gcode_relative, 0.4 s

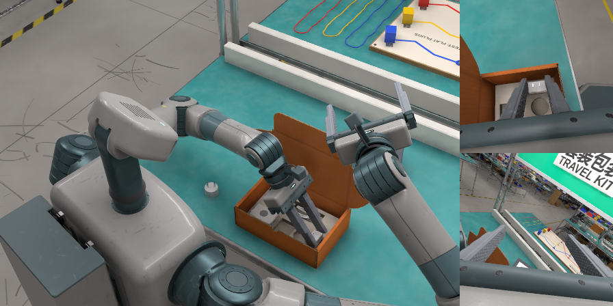R 530 -154 485, 72 67 -19, 69 -63 37, 128. L 468 -105 64, 11 -58 -81, -98 -18 0, 37. Base. Camera -292 -707 1317, 45 54 -71, 73 -68 -5

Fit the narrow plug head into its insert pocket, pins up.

T2 G91 G1 X0.9 Y-0.4 Z-9.5 A-0.6 B0.0 C0.0 S26.2
